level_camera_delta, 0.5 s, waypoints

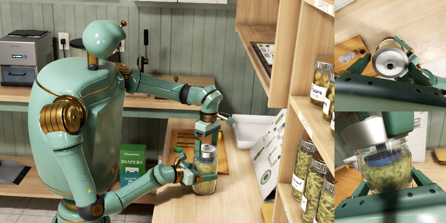R 178 822 1502, 90 10 43, 44 0 -90, 98. L 168 727 1497, -1 100 0, -61 -1 -79, 104. Base. Camera 901, 1 36 93, 100 -3 0

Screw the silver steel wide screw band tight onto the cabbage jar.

R500500500500500500490 L500466506500482500500 B500500500
